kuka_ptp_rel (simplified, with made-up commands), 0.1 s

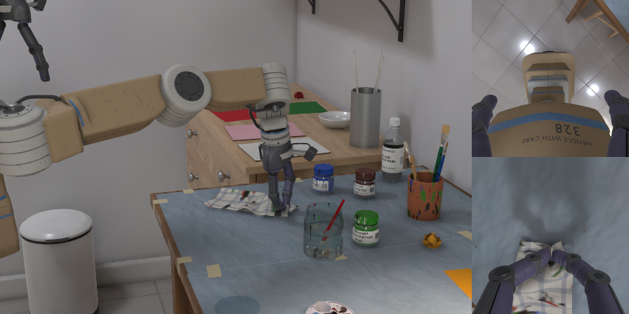R joints 105 18 142 23 59 48 34, 584 -462 788, 17 -5 -98, -99 -1 -17, 0, tips 0 -7 147, 0 9 147. L joints 154 -17 -129 56 81 104 42, 283 -25 1089, 0 0 -100, 0 -100 0, 126, tips 0 75 146, 0 -74 147. Torso joints 337. Camera -699 -1100 1359, 82 48 -31, 50 -86 -1

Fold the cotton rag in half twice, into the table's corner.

R: PTP_REL {A1 -0.37, A2 0.12, A3 0.03, A4 -0.36, A5 -0.46, A6 -0.34, A7 -0.49}
